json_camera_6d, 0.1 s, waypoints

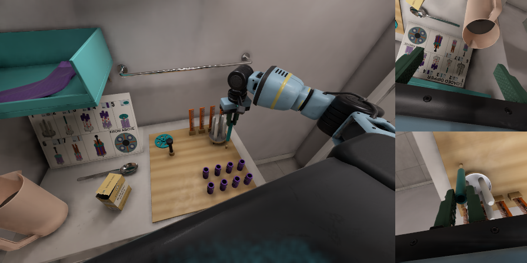R 149 -40 678, 0 70 71, -97 16 -15, 17. L -449 72 226, -16 36 92, -93 26 -26, 110. Base. Camera 643, 0 -70 -71
{"right": {"position": [0.149, -0.040, 0.678], "rotation": [0.224, 0.694, -0.684, -0.975, 0.162, -0.155], "gripper": 0.017}, "left": {"position": [-0.449, 0.072, 0.226], "rotation": [0.335, 0.896, -0.292, -0.929, 0.263, -0.260], "gripper": 0.110}, "base": [0.000, 0.000, 0.000]}

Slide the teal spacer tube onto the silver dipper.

{"right": {"position": [0.139, -0.094, 0.636], "rotation": [0.223, 0.698, -0.680, -0.975, 0.163, -0.153], "gripper": 0.014}, "left": {"position": [-0.449, 0.072, 0.226], "rotation": [0.335, 0.896, -0.293, -0.929, 0.263, -0.259], "gripper": 0.110}, "base": [0.000, 0.000, 0.000]}
